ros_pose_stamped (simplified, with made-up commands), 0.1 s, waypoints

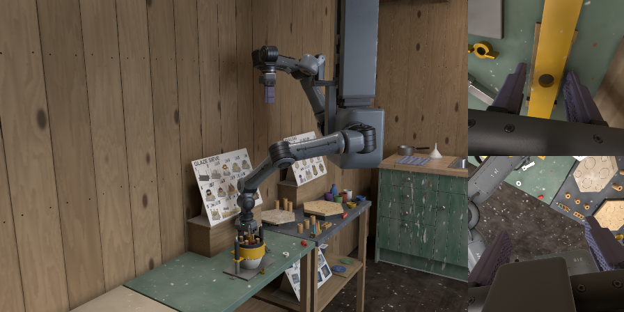R 392 5 693, 0 0 -100, 0 -100 0, 94. L 513 74 24, 0 0 -100, 77 -64 0, 48. Base. Camera 632 1813 774, -4 -98 -18, -100 4 -2
right_pose: {position: {x: 0.3919, y: 0.0048, z: 0.6930}, orientation: {x: 1.000, y: 0.000, z: 0.000, w: 0.000}}
right_gripper: {position: 0.0940}
left_pose: {position: {x: 0.5132, y: 0.0743, z: 0.0243}, orientation: {x: 0.905, y: 0.425, z: 0.000, w: 0.001}}
left_gripper: {position: 0.0476}
base: {forward: 0.0000, left: 0.0000, turn_left: 0.000}

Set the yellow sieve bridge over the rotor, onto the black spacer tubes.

right_pose: {position: {x: 0.3920, y: 0.0047, z: 0.6928}, orientation: {x: 1.000, y: 0.000, z: 0.000, w: 0.000}}
left_pose: {position: {x: 0.5134, y: 0.0743, z: 0.0255}, orientation: {x: 0.904, y: 0.427, z: 0.002, w: 0.002}}
left_gripper: {position: 0.0076}
base: {forward: -0.0005, left: -0.0005, turn_left: -0.001}
